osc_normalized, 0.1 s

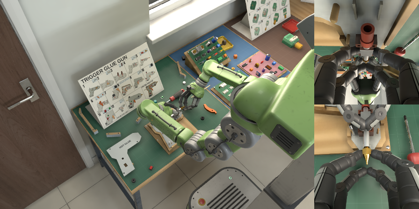R 503 7 775, -3 63 -77, 100 -1 -4, 12, tips 18 -13 147, 18 15 146, -18 7 146, -18 -6 147. L 505 82 796, 1 -70 -71, 100 1 1, 13, tips 17 14 145, 18 -15 145, -18 -5 145, -18 4 145. Base. Camera -97 654 2009, 47 -35 -81, -61 -79 0

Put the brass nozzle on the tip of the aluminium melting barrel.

[0.001, 0.001, 0.005, -0.082, -0.100, -0.008, 0.79, -0.001, -0.008, -0.003, 0.000, 0.007, -0.002, 0.000, 0.007, -0.004, 0.000, -0.008, -0.003, 0.000, 0.000, 0.000, 0.000, 0.000, 0.000, 1.00, 0.000, 0.000, 0.000, 0.000, 0.000, 0.000, 0.000, 0.000, 0.000, 0.000, 0.000, 0.000, 0.000, 0.000, 0.000]
